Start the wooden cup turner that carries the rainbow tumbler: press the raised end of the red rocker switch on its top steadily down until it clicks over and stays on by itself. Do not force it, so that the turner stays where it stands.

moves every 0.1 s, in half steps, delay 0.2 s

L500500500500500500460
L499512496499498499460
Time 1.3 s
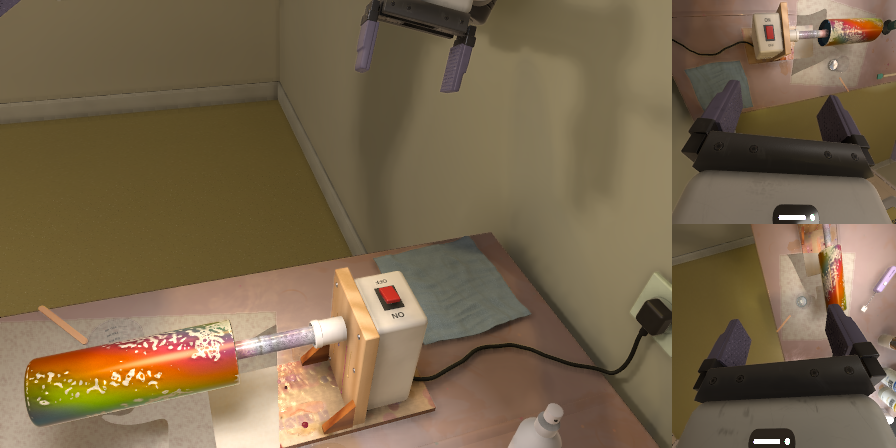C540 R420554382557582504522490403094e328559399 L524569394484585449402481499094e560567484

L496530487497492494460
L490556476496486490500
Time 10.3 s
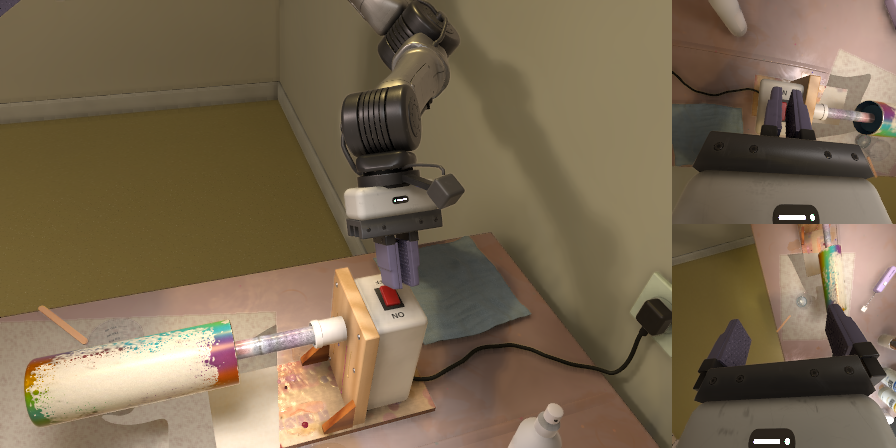C540 R420554382557582504522490403094e328559399 L525610357517581444404500471018e539583462

L494442525500500500540
L493452524500500500540
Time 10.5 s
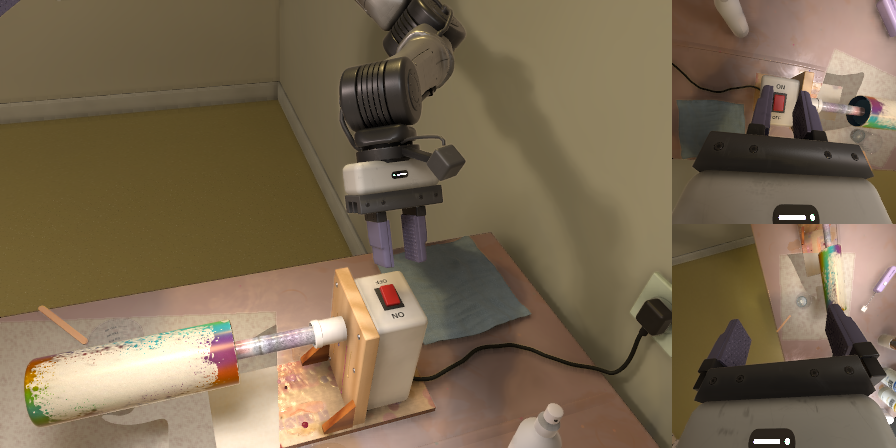C540 R420554382557582504522490403094e328559399 L524603360517581443404500471036e541581462

L494462520500500500540
L497480511501500501540
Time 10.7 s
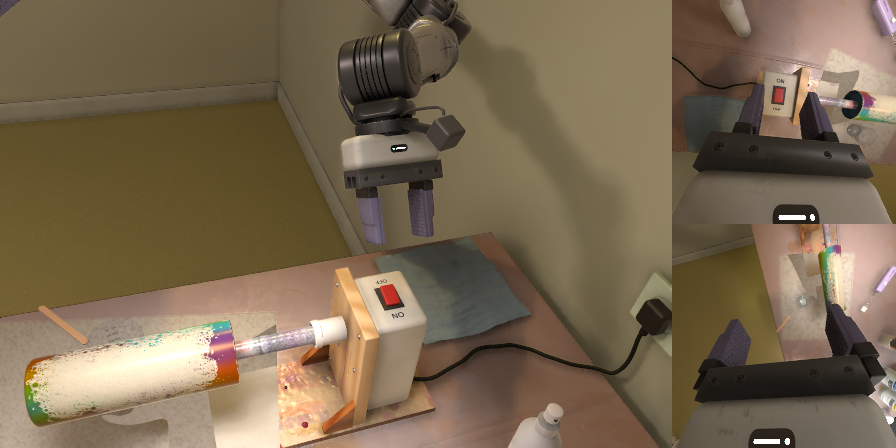C540 R420554382557582504522490403094e328559399 L523596363517581443404500471059e543579463

L499494504
L500502500500500500500
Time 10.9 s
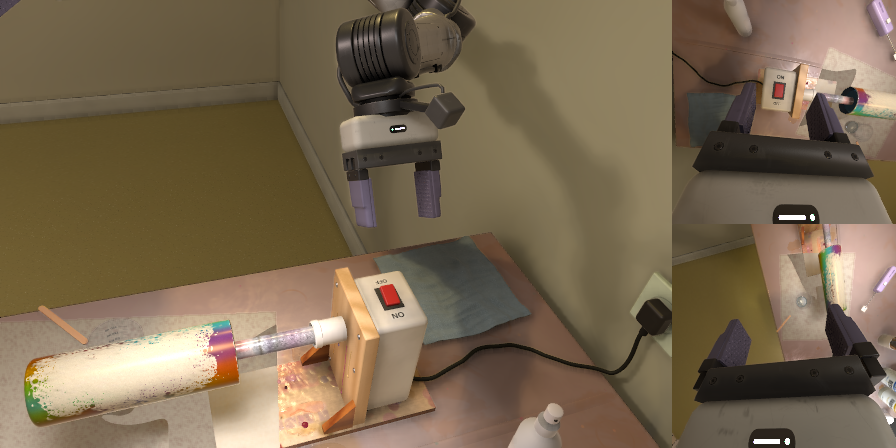C540 R420554382557582504522490403094e328559399 L523595364517581444404500471072e544578464

hold
hold
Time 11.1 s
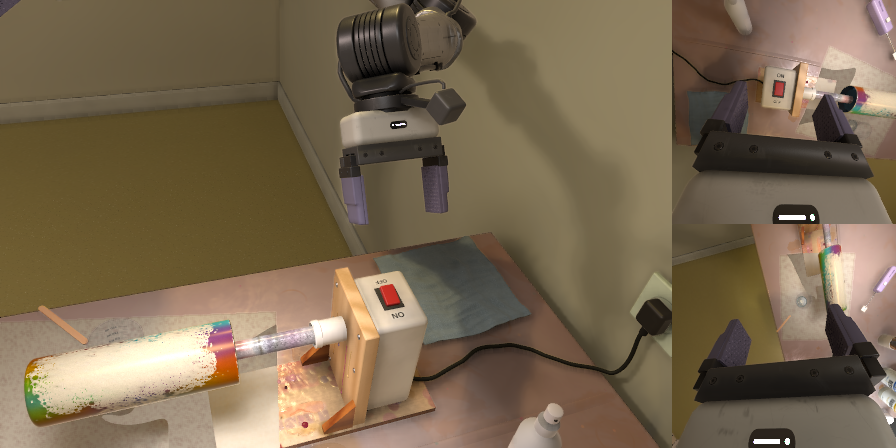C540 R420554382557582504522490403094e328559399 L523595364517581444404500471094e544578464

L500500500
hold
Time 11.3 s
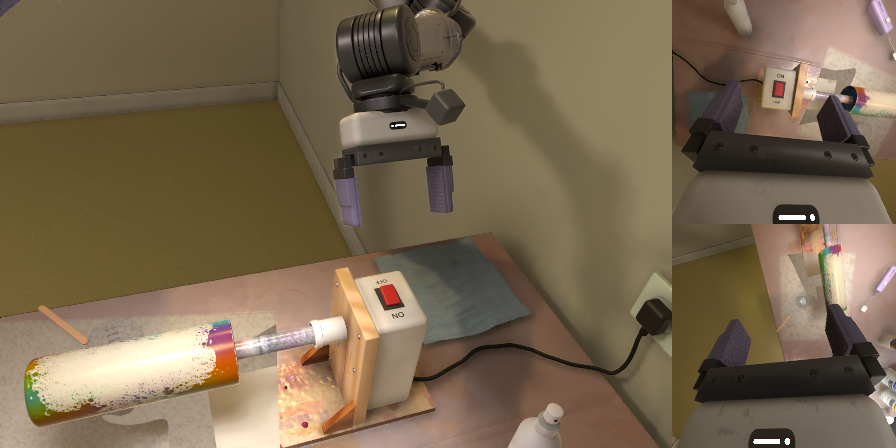C540 R420554382557582504522490403094e328559399 L523595364517581444404500471094e544578464

hold
hold
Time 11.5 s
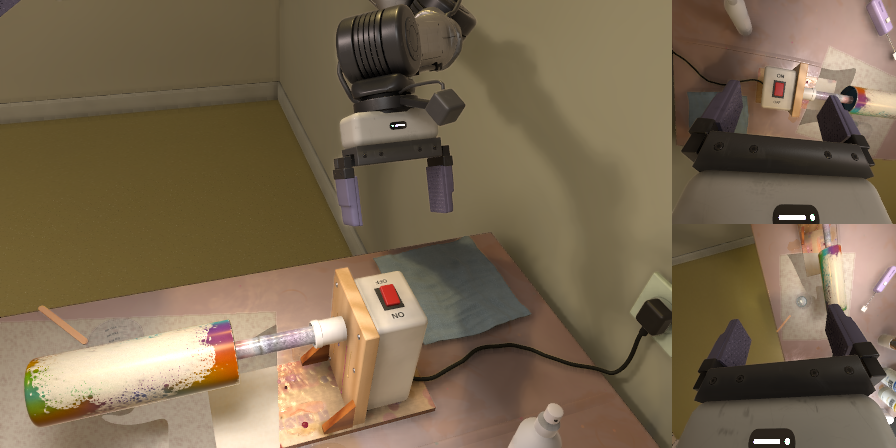C540 R420554382557582504522490403094e328559399 L523595364517581444404500471094e544578464

hold
hold
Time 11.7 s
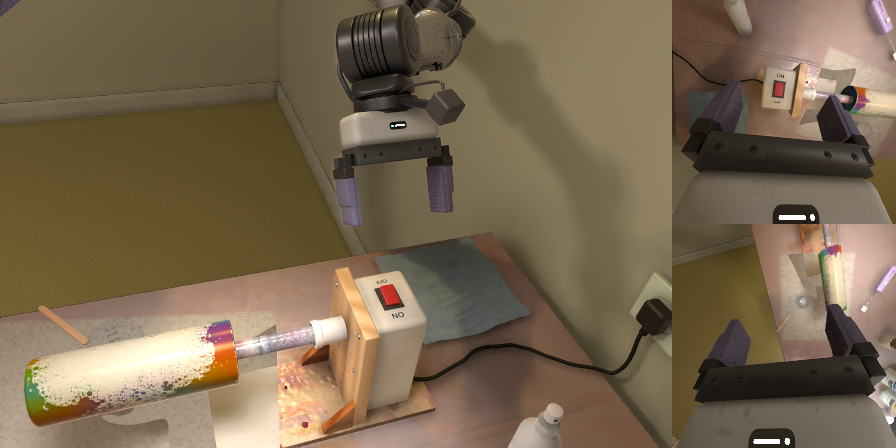C540 R420554382557582504522490403094e328559399 L523595364517581444404500471094e544578464

hold
hold
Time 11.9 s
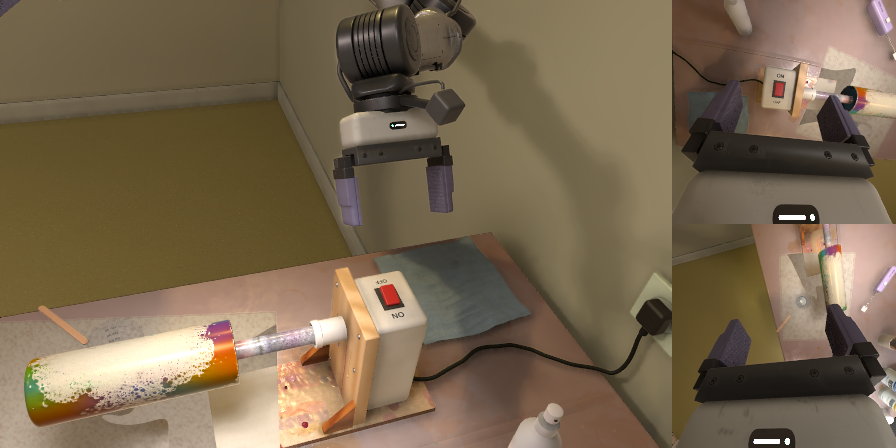C540 R420554382557582504522490403094e328559399 L523595364517581444404500471094e544578464

hold
hold
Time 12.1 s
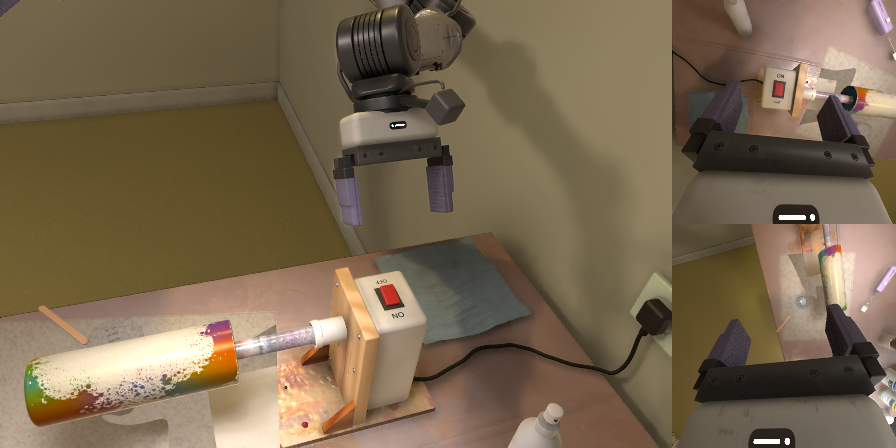C540 R420554382557582504522490403094e328559399 L523595364517581444404500471094e544578464

hold
hold
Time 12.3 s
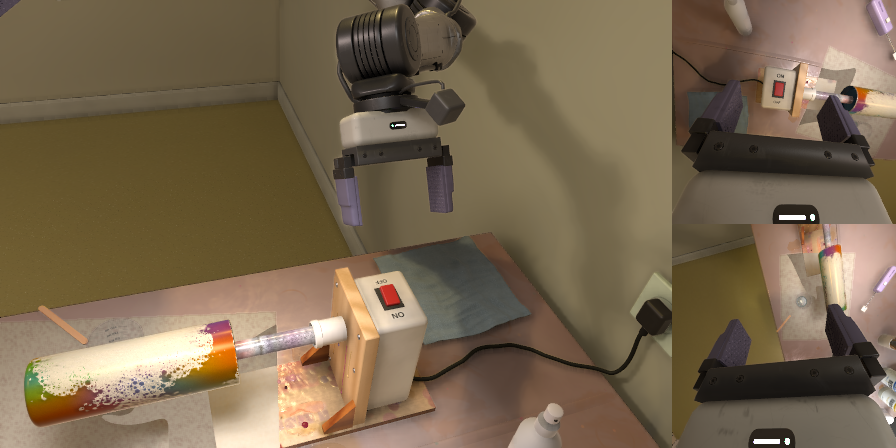C540 R420554382557582504522490403094e328559399 L523595364517581444404500471094e544578464

hold
hold
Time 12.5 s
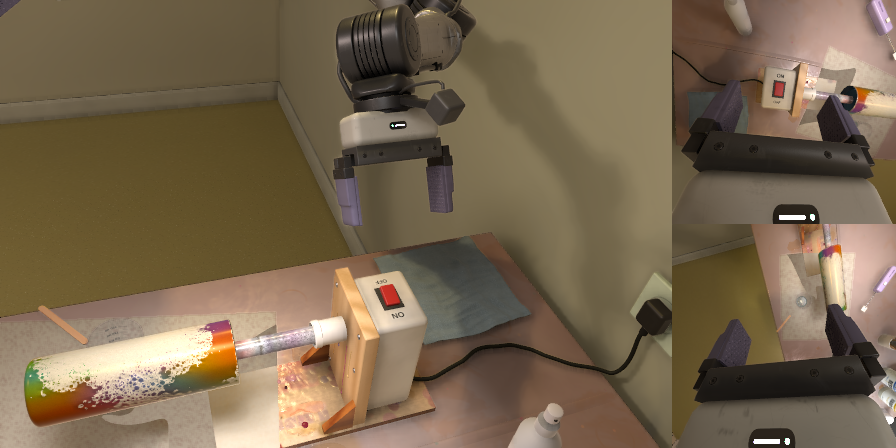C540 R420554382557582504522490403094e328559399 L523595364517581444404500471094e544578464

hold
hold
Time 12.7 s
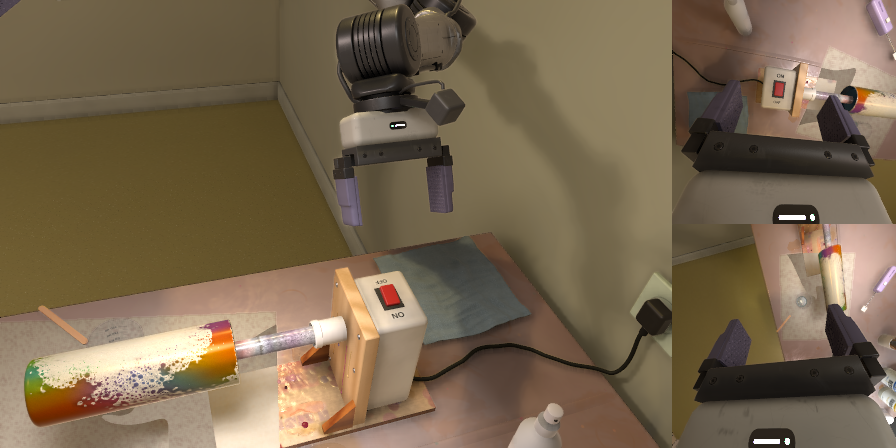C540 R420554382557582504522490403094e328559399 L523595364517581444404500471094e544578464

hold
hold
